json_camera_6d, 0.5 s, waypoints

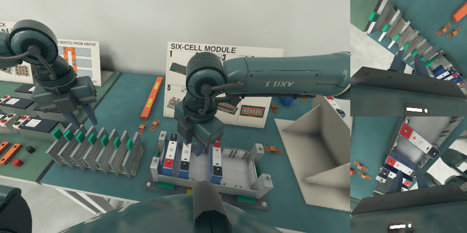R 49 77 410, 0 69 72, 60 58 -56, 33. L -245 15 423, 0 69 72, 94 -25 24, 33. Base. Head 10 46. Camera 493, 0 -70 -72
{"right": {"position": [0.049, 0.077, 0.410], "rotation": [0.802, -0.428, 0.418, 0.598, 0.578, -0.555], "gripper": 0.033}, "left": {"position": [-0.245, 0.015, 0.423], "rotation": [-0.348, -0.674, 0.651, 0.937, -0.253, 0.240], "gripper": 0.033}, "base": [0.000, 0.000, 0.000], "head": [0.167, 0.799]}

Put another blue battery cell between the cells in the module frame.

{"right": {"position": [0.094, 0.076, 0.387], "rotation": [0.999, -0.028, 0.026, 0.038, 0.717, -0.696], "gripper": 0.033}, "left": {"position": [-0.245, 0.014, 0.423], "rotation": [-0.348, -0.675, 0.651, 0.937, -0.252, 0.240], "gripper": 0.033}, "base": [0.000, 0.000, 0.000], "head": [0.167, 0.799]}
